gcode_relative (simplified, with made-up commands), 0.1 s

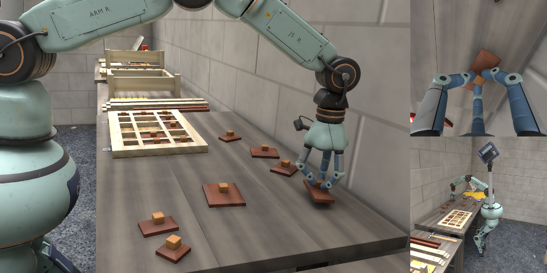R 605 -173 47, 0 0 -100, 95 -30 0, 15, tips 0 -14 143, 15 6 144, -15 6 144. Base. Camera 125 -785 388, 29 90 -32, 96 -29 4

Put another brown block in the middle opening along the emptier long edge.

G91 G1 X0.0 Y0.0 Z11.2 A0.0 B0.0 C0.0 S0.0
